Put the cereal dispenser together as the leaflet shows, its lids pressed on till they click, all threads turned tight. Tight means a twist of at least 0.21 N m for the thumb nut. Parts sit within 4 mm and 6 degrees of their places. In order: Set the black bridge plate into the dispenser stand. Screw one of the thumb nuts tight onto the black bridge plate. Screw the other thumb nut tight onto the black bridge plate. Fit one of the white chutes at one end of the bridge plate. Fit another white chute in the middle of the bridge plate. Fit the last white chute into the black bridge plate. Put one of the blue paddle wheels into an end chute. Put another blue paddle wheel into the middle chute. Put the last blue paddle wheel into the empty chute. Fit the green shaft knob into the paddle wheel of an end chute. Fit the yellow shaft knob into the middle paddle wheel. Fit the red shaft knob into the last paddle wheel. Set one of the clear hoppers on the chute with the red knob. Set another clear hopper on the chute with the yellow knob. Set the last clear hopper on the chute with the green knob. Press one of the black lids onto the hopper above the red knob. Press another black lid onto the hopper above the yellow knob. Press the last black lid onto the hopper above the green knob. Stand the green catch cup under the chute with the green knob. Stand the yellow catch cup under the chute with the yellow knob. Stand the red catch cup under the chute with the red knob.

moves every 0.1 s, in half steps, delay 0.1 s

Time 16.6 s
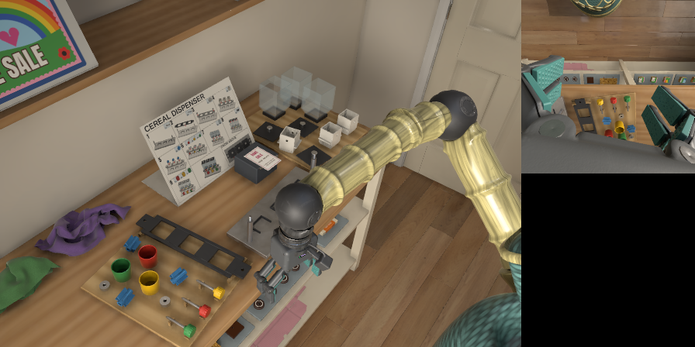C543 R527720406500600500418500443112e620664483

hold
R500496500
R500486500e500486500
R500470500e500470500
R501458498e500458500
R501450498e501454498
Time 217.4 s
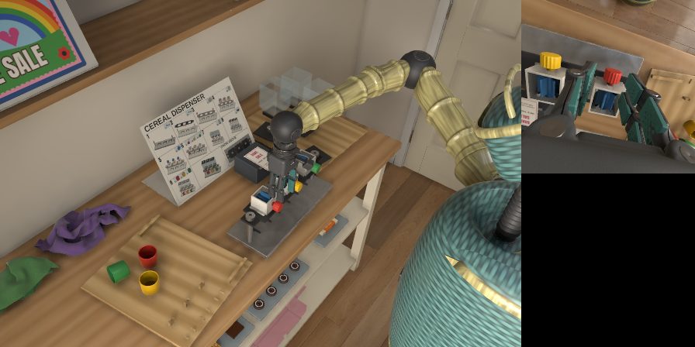C543 R528755514501600500438500421044e628690581

R502500501 B553498466
B553498466
B548499471
B539499477
B526499483
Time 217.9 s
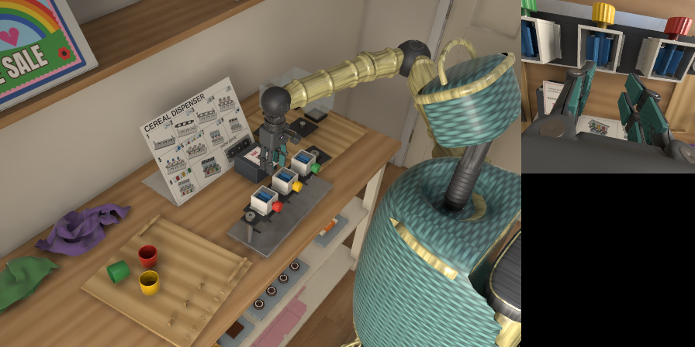C543 R522756544501600499429500429044e630690598

R503494495 B512500493
hold
hold
hold
R499502502
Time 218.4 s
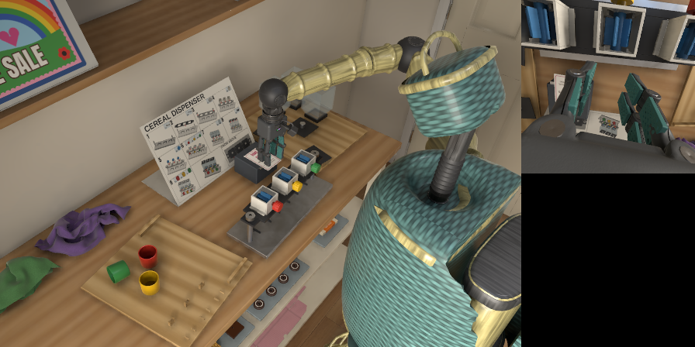C543 R521755551501600500427500432044e630690602

hold
hold
hold
hold
hold
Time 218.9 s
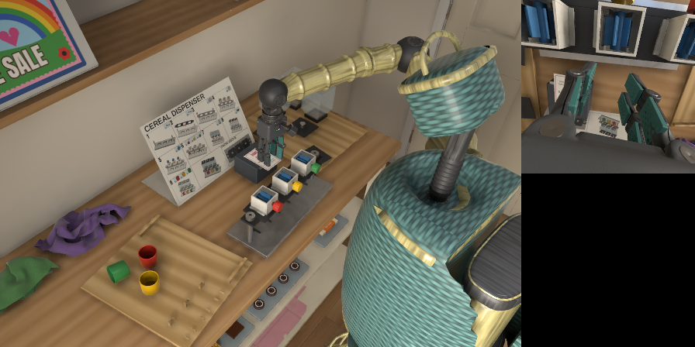C543 R521755552501600500427500432044e630690602

R501494527500510500500
R502490556500520500500
R505492584500528500500
R505498597500532500500
R504500604500534500500
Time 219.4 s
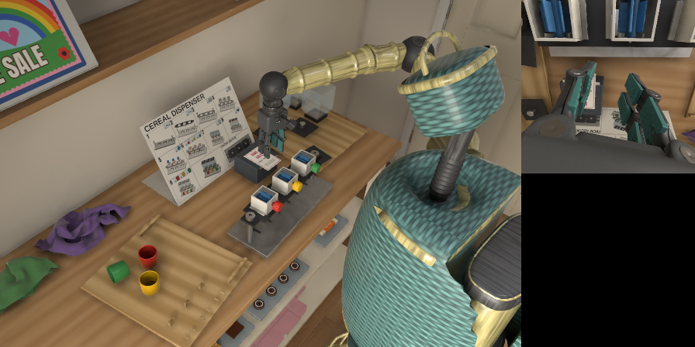C543 R522754562501600499419500441044e635690602

R504502604502536501540e534512503
R505502602502536501540
R505504602502534501540
R504504604502534501540
R504504604502536501530
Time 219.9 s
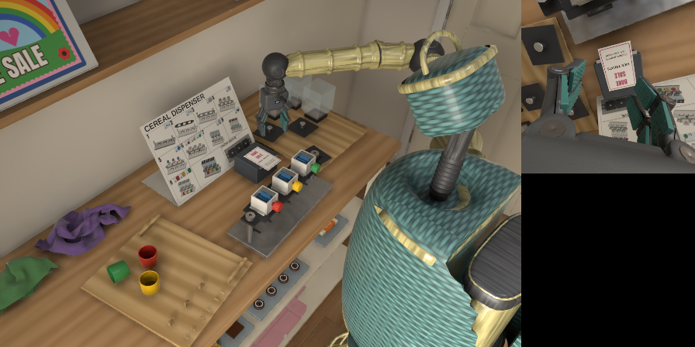C543 R523755591500600499404500471082e643692603

R504504604502534501500
R504506604503534499500e497508501
R504506604503536499500e495514502
R504506604502536501500e493506501
R504506604502534501500e491504500
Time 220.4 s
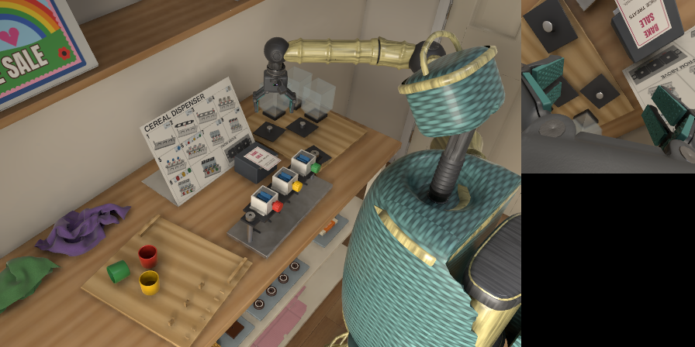C543 R525756619500600499400500503112e644694603

R505506602503534499500
R503506601503534499500
R502506600502534501500
R503506601502534501500
R503506603503534499500
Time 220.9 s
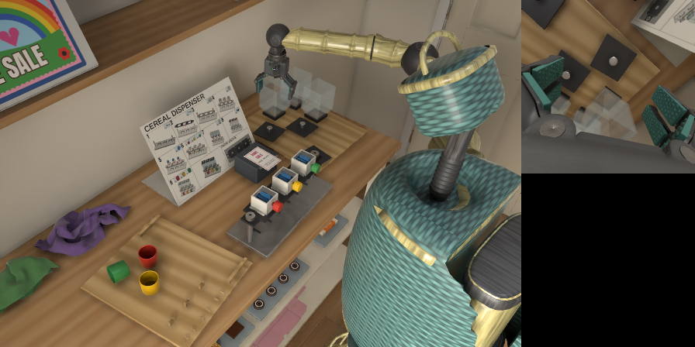C543 R527758648500600499406501535112e638695603

R503508603503534499500
R502508598504534500500
R502506580504528500500
R502504556503520499500
R500500529503510499500
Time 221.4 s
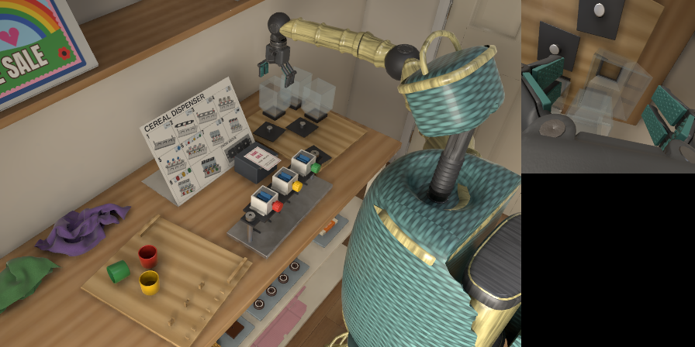C543 R528760674500600499421501562112e625697603

hold
R496498498502500501500
hold
hold
R499500497
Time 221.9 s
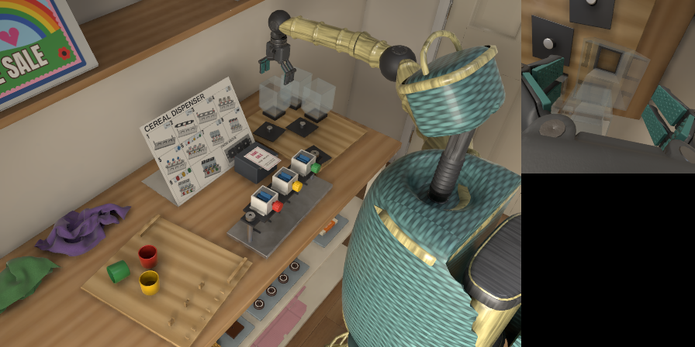C543 R528760678500600499425500566112e622698602

hold
R501508498
R500528500
R500544500
R500550500
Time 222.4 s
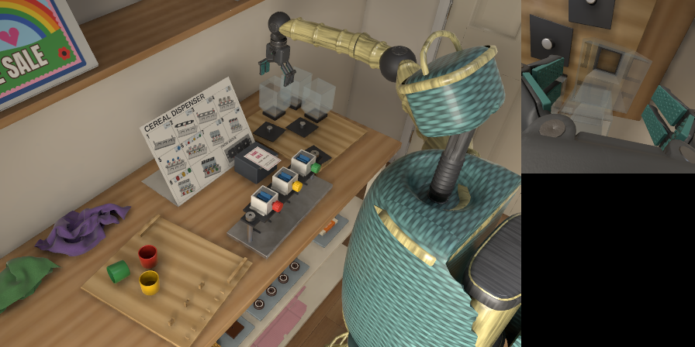C543 R528763678500600500424500565112e622699602

R501544498
R499538497
R499526497
R498510499
hold
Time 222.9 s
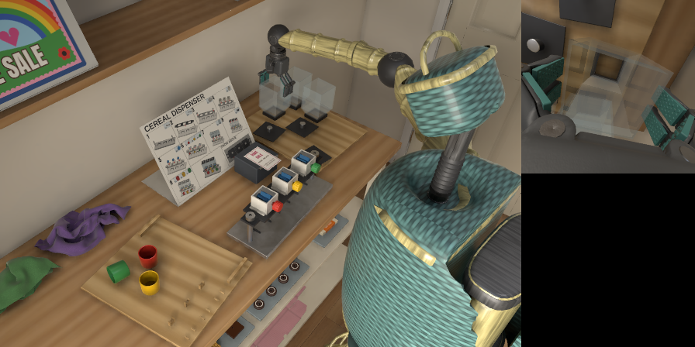C543 R529774678500600499424500565112e621704603

hold
R499498497502500501460
R499498497502500501460
R500498500500500500460
R500500500500500500460
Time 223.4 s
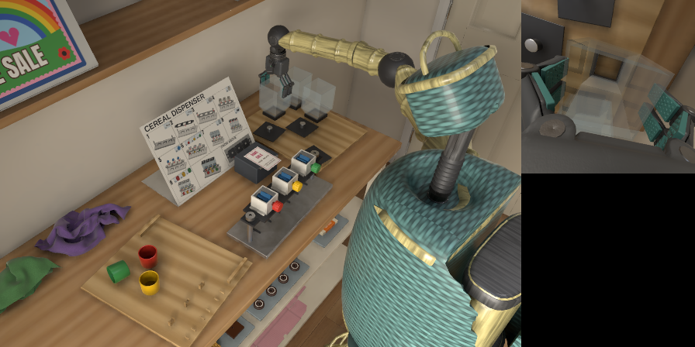C543 R528774678500600500424500565094e622704603

R498500499500500500490
R500500500500500500490
R498500499500500500490
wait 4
R500476482
R498450462e537478502
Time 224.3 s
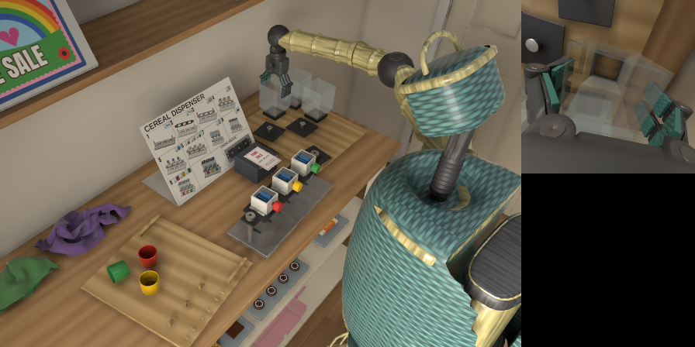C543 R528774678500600500424500566093e621704603

R500434434e551470504
R500434411500498500500e558470503
R498436402e555466501
R498444400498498499500
R497446397496498498500
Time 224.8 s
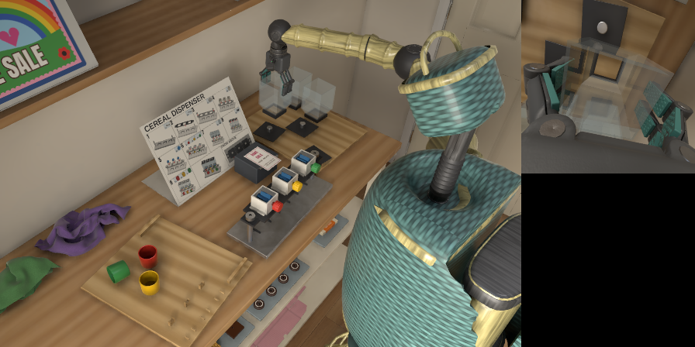C543 R528760660500600502424499565093e635696603

R498450395496498498500
R497452393498498499500
R499452394498498499500
R497454393498498499500
R497458393
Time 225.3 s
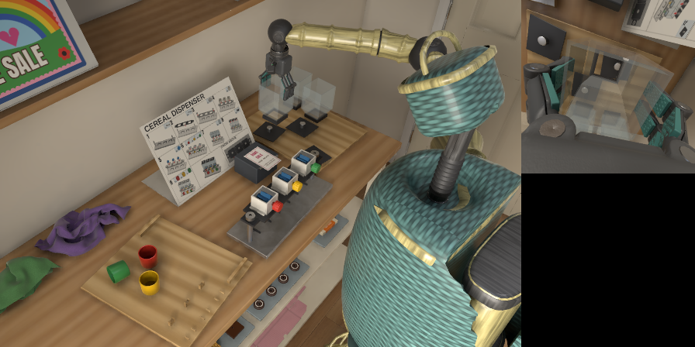C543 R527747632500600501423499563093e644689602

R498462391498498499500e512486497
R498464391
R496466390497498501500
R497466388498496499500
R497470388
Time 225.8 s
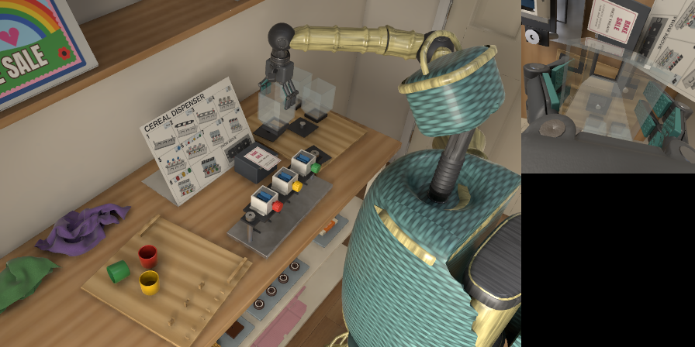C543 R527737604499600501422499562093e648684601

R495472387498498499500
R496474386e484482497
R498476386498498499500e477488498
R498480386e471480495
R495484387498498499500e468474494
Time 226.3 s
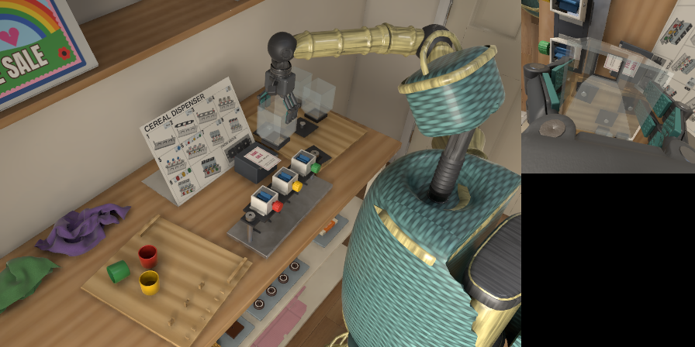C543 R526730573500600501420499561093e643678600

R496486386e461476493
R497490384498498499500e455478492
R497496384498496499500e449478491
R495500387
R498506406
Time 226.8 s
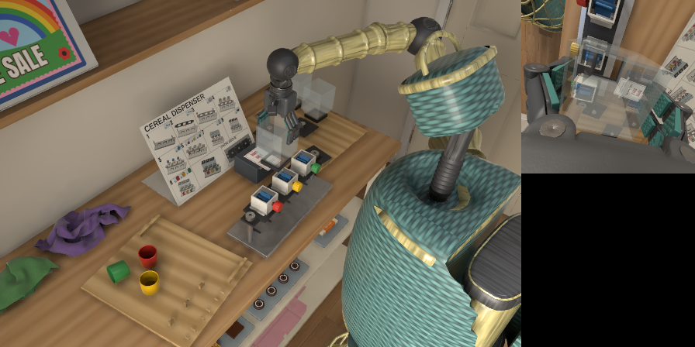C543 R525728543500600501419499559093e632672598

R497510430
R499508464
hold
hold
hold
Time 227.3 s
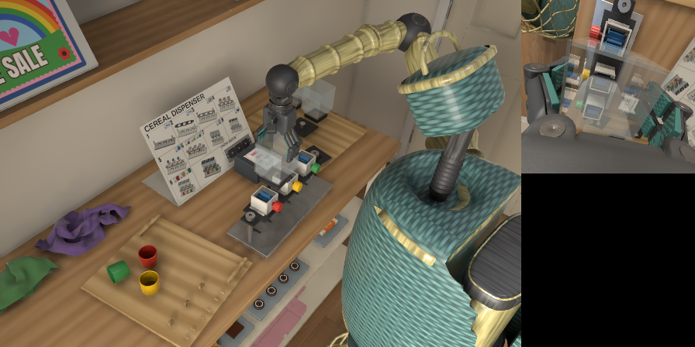C543 R525730528500600500419500559093e624668596

hold
hold
R498500499
hold
R499498497
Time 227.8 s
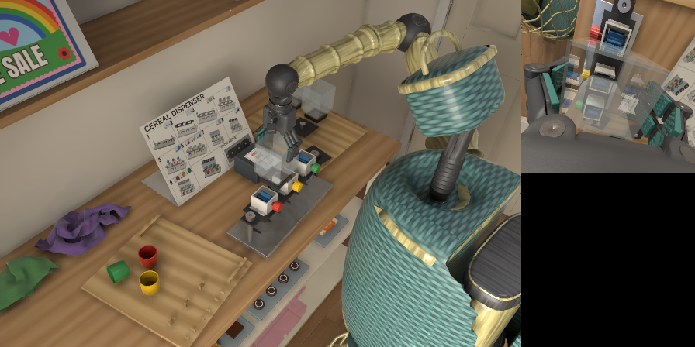C543 R525730528500600500419500559093e624669596

hold
hold
hold
R487502481499498502500
R471506462
R465512453e442500488
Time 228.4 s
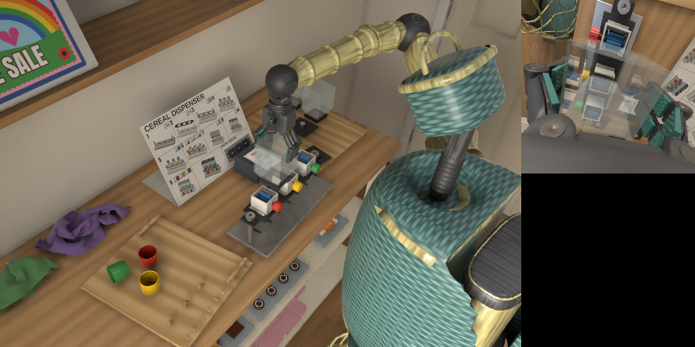C543 R524730527500600500419500558093e622668596

R467518453
R479522470
R493522488
R499522497
R501520498
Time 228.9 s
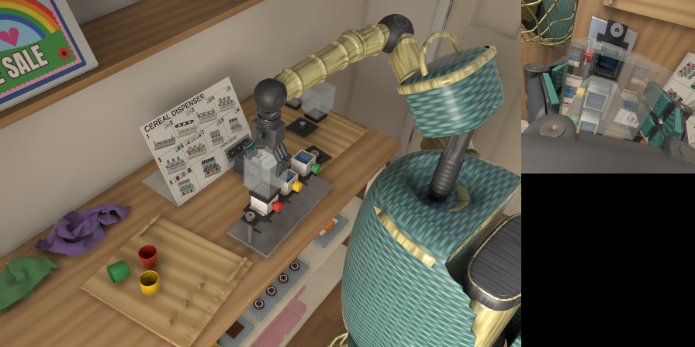C543 R517735518500600500419500558093e611669594

R499512497
hold
R500498500
hold
hold
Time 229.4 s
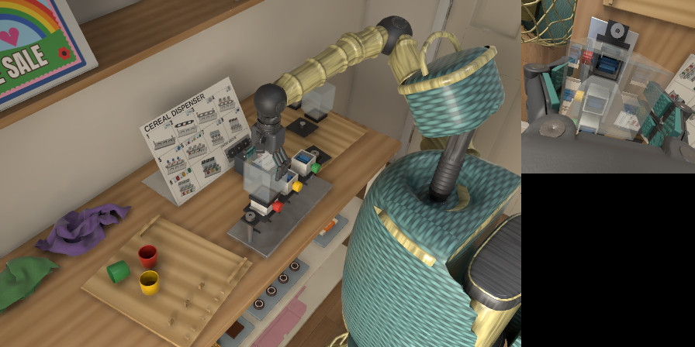C543 R517738518500600500419500558093e610670594

hold
R499500497500500500518
hold
R500500500
hold
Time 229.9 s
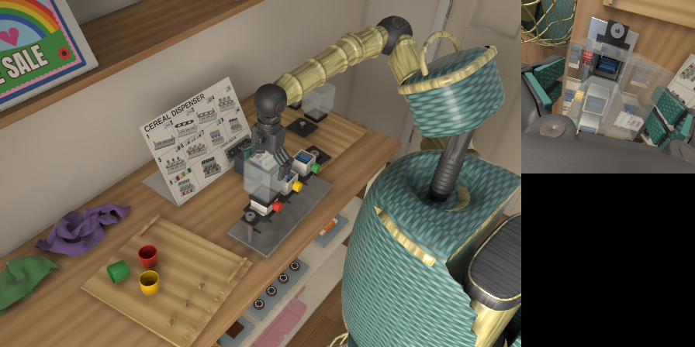C543 R517738518500600500419500558112e610670594

R500482500
R500452500
R507436514
R515444543500502500500e547490509
R525466574e567510518
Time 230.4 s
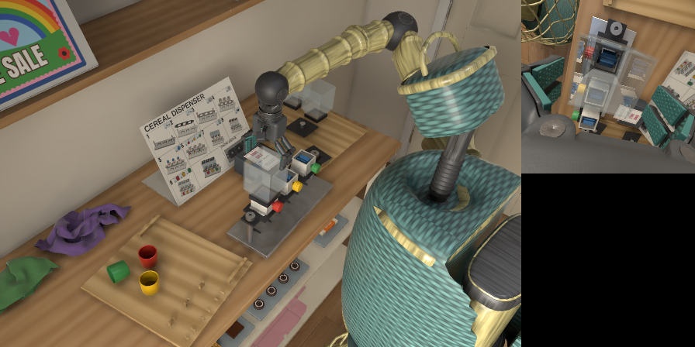C543 R518728520499600500419499558112e613666593

R532492597500502500500e581522520
R536508603500504500500e585530520
R536510603e583530517
R536512603501502498500e577532514
R536518603501502498500
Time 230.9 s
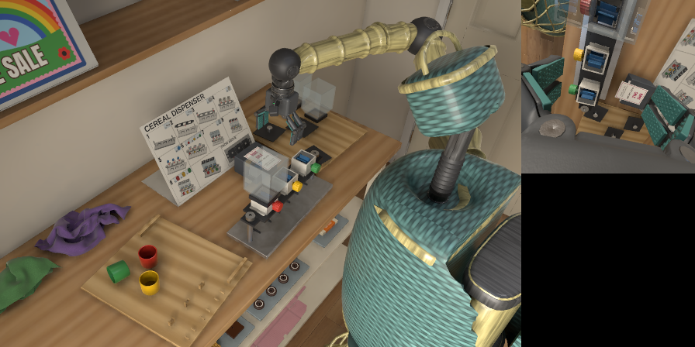C543 R527727546499600499420500560112e634672598

R535520605503504499500
R536520603
R534520602
R534520602501502498500
R534520602501504498500e553530500
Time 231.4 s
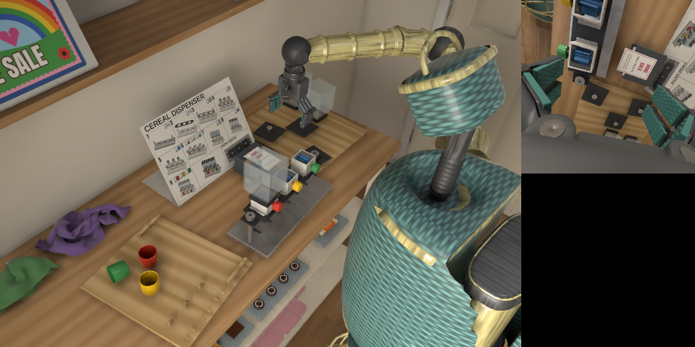C543 R537732574499600499421500562112e654680600

R536522603
R537524601502502501500
R534522602502504501500
R532522601
R532524601503502499500
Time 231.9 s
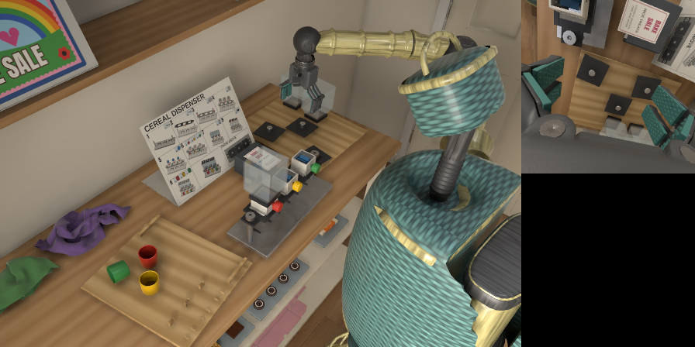C543 R547738602499600499423500564112e667687599

R534524602503502499500e521520499
R534524602502504501500e518522500
R534526602e513518500
R534526602503502499500e509514500
R533526599503502499500e504516502
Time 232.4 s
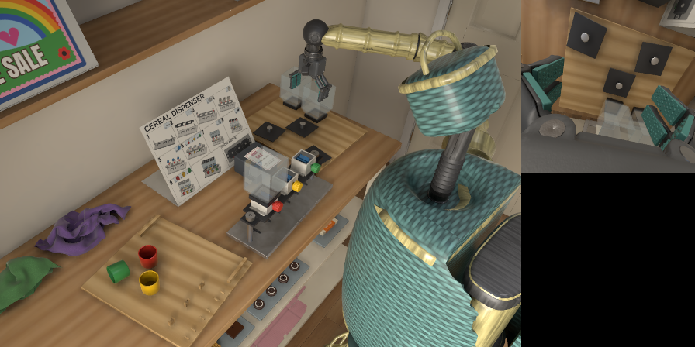C543 R557746630499600499424500566112e673692598

R533526599503504499500
R532526601
R533528599502502501500
R531530599502502501500
R531530599502504501500
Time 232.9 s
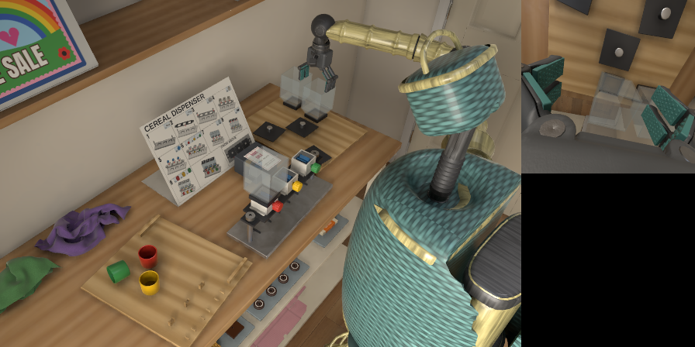C543 R567753658500600499426501567112e672695599

R527530588
R520528567503502499500
R511518543
R501506516
hold
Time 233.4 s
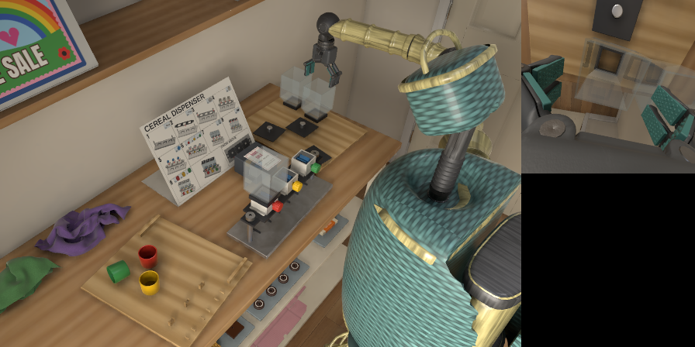C543 R573760676500600498427501569112e667697601

hold
hold
hold
R498518499
R498538499
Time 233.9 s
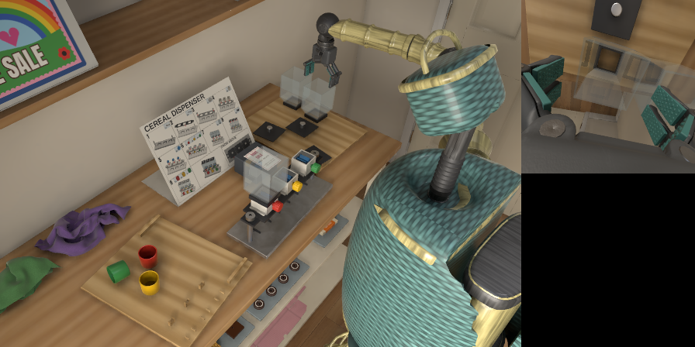C543 R573760676500600499427500569112e667697601

R498550499e499526502
R498548499
R499542497502500501500
R499532497
R499518497
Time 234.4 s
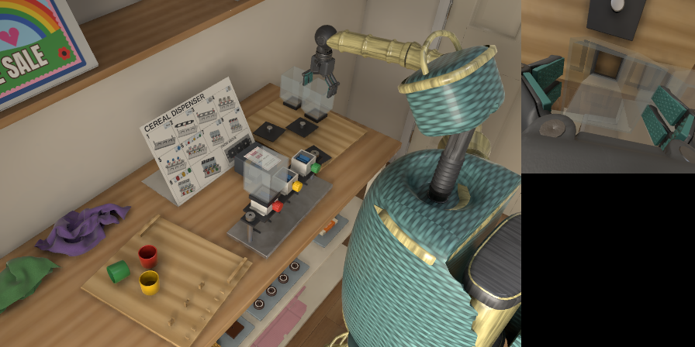C543 R573773676500600500427500569112e666702601

hold
hold
R501498498500500500460
R501498498500500500460
R499498497500500500460
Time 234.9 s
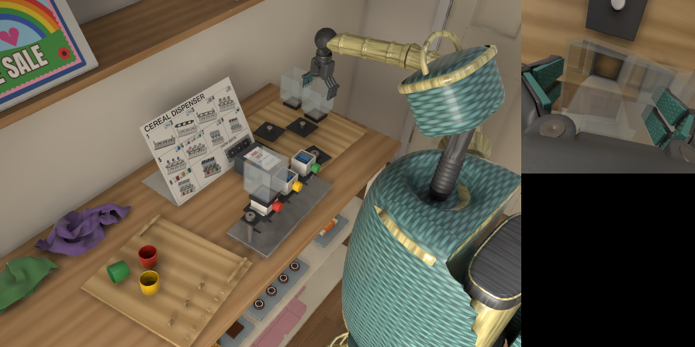C543 R573775676500600500427500569108e666703601

R498498499500500500460
R498500499500500500490
R498500499500500500490
R498500499500500500490
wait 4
R496476485
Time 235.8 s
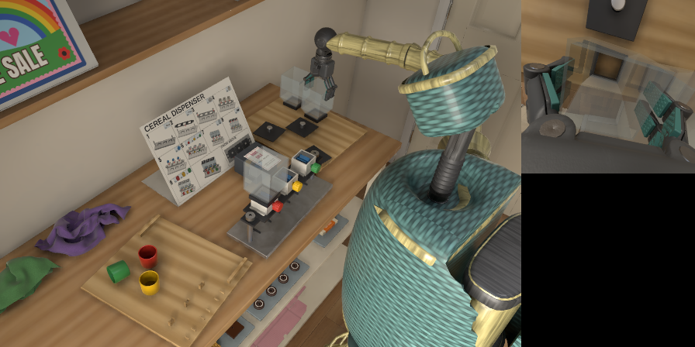C543 R573775676500600500427500569093e666703601

R493450468
R487432443500498500500
R482430421500496500500
R477436412
R478440410498496499500
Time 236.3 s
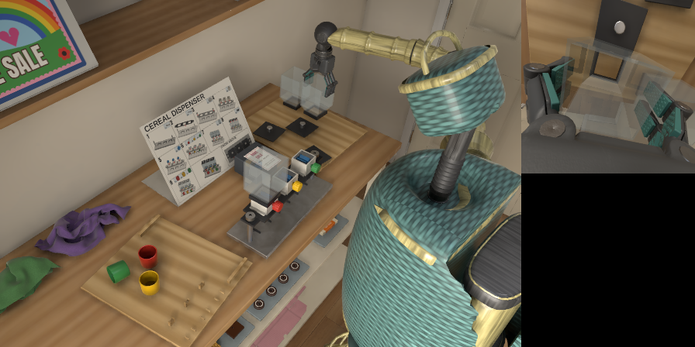C543 R570763665499600500426499568093e671699600

R479444408
R478446406498498499500
R475448402498496499500e511492496
R475448402e506488496
R477454403498498499500e504486497
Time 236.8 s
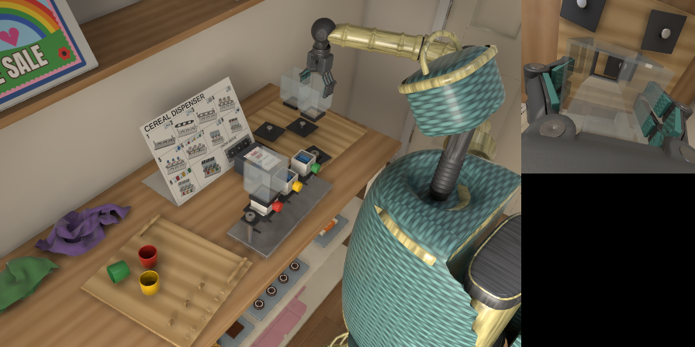C543 R564748641500600501425499566093e677694598

R475456402497496501500
R476458400
R475460398500498500500
R475464398500496500500
R475468398498496499500
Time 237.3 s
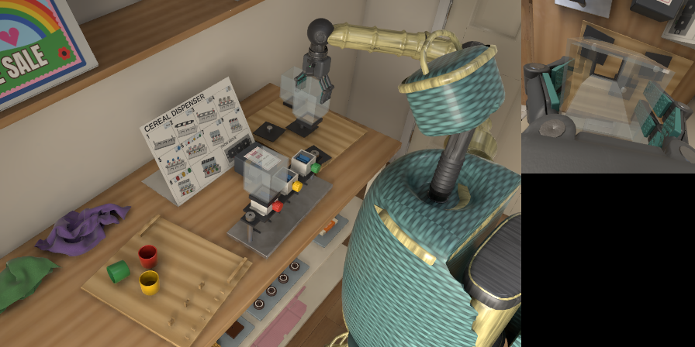C543 R557738615499600501423499564093e677689597

R475470398
R473472397498498499500e471484504
R474476395498496499500e469486505
R474480395498496499500
R472482394499496502500
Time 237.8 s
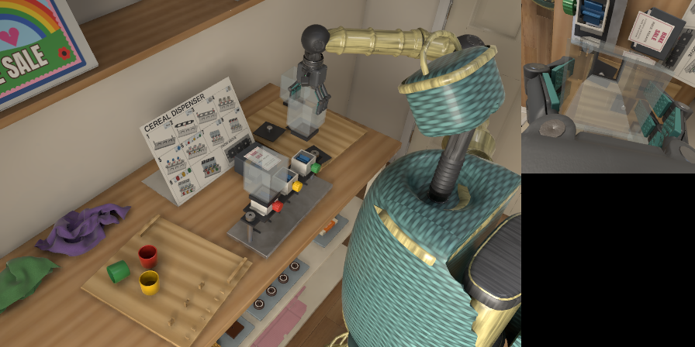C543 R551731587500600500421500562093e670684598

R471486392
R473492392498498499500
R475498398498496499500e443484504
R479506417
R486512440
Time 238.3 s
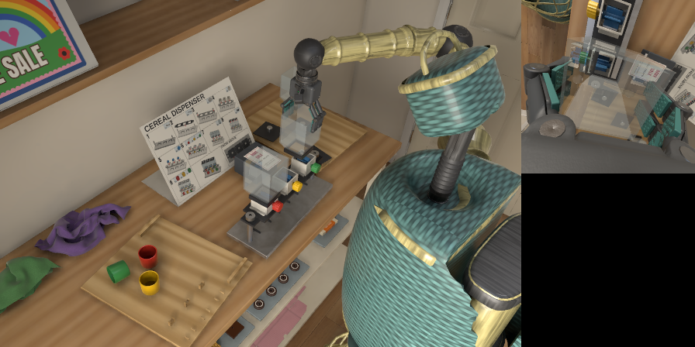C543 R544728559500600501420499559093e658678599

R493508468
R497502488
hold
hold
R485500480
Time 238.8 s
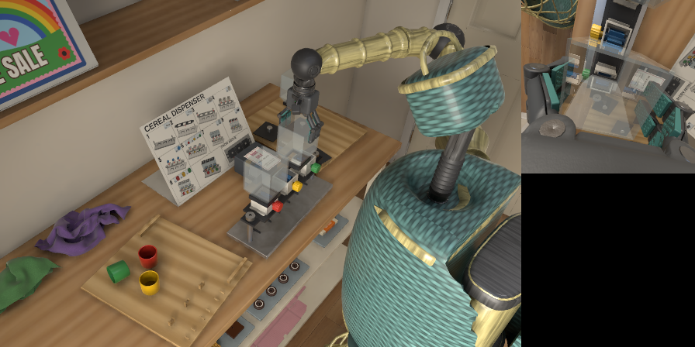C543 R542730551500600500419500559093e653677599

R470504461
R461512451
R463516452500498500500
R479520466
R492522485
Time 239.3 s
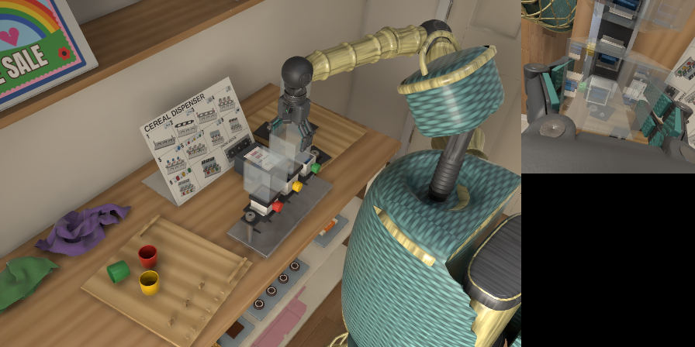C543 R535733542500600500419500559093e641674599

R497522496e493520506
R498522499e496518505
hold
R501502498
hold
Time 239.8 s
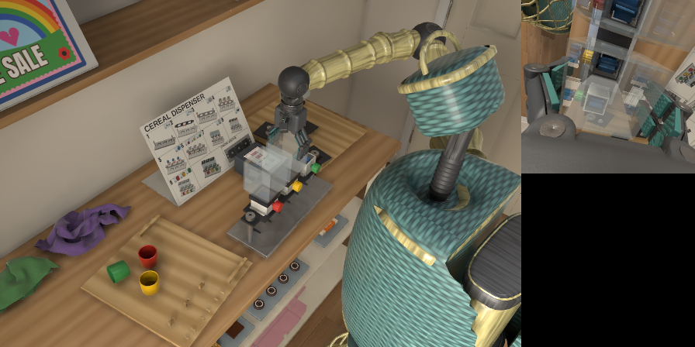C543 R533738541500600500419500558093e639677600

hold
hold
R498500499500500500518
hold
hold
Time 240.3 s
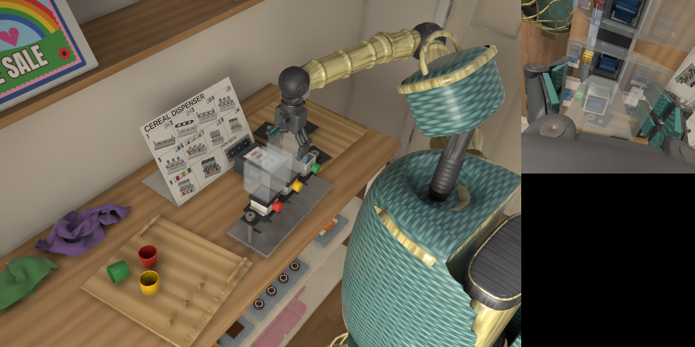C543 R533738540500600500419500558094e639677600

hold
R500494500
R500466500
R502442505
R504438529
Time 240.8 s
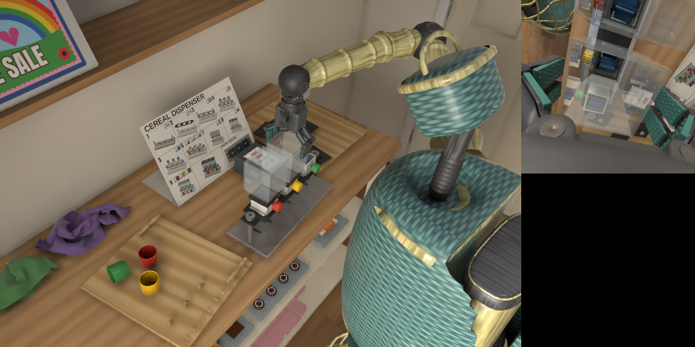C543 R533735541499600500419500558112e639675599

R506450558
R508474587
R510496602e546528506
R510506606501502498500
R510510606
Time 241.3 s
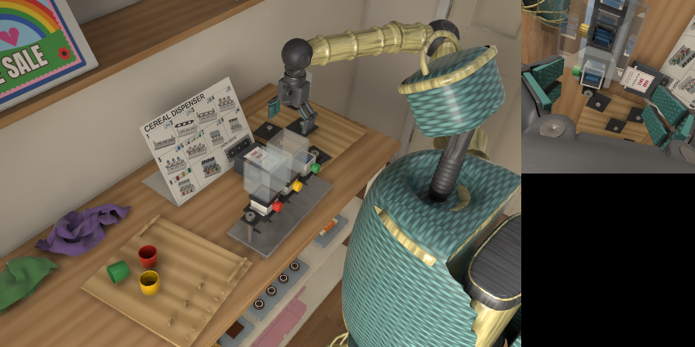C543 R535725558499600499419500558112e649675599

R510512602
R511514603
R511516604
R510518606500502500500
R508518605e516524503
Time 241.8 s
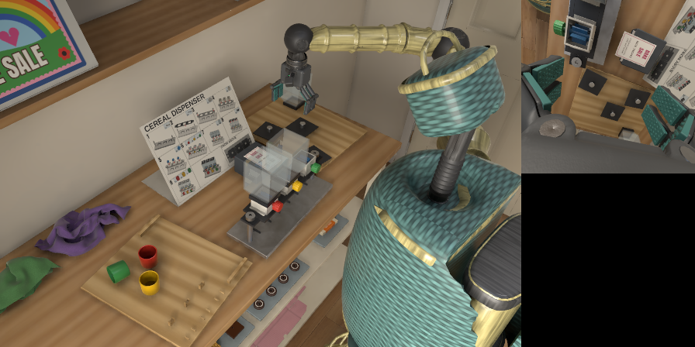C543 R539728586500600499419501559112e658681599

R509520604e512524503
R510520602e510518502
R510520602e501514503
R509520604
R509522604
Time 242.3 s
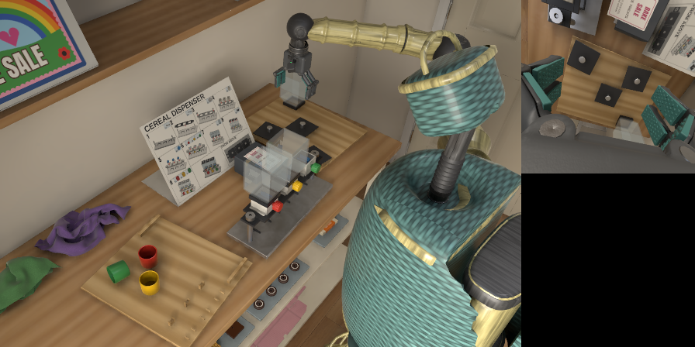C543 R542733615500600498420501559112e661686600

R507524603
R508524601
R508524601502502501500
R508524601
R507526603
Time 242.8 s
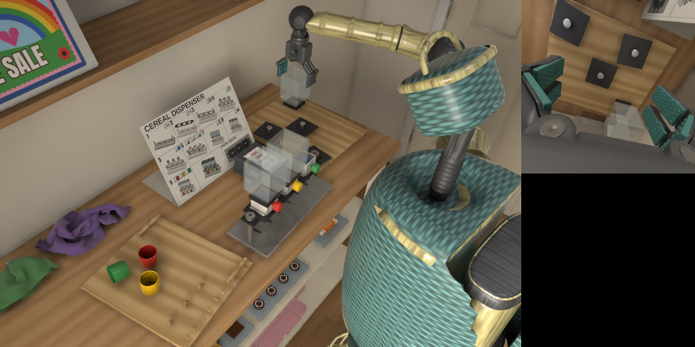C543 R545740643500600498420501560112e657689601

R507528603e464516505
R508528601e456522508
R509530599
R506532600
R506536600503502499500
